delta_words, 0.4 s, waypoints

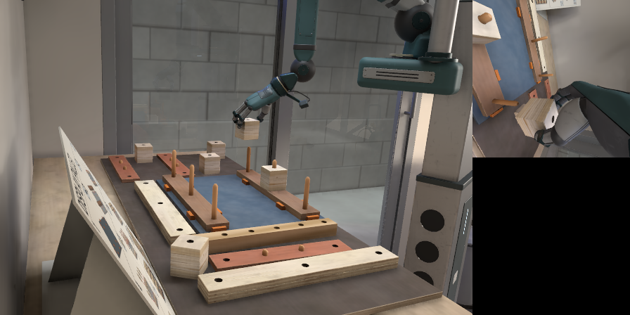R 48 218 1371, -32 80 51, -85 0 -53, 50, tips 15 13 124, 23 78 125, 6 78 125. Base. Camera 414, 1 24 97, 100 -5 0

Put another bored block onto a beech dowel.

R right 9 down 8 near 25 ccw 3 close 14t501516498i499493499m500491498 B500500499
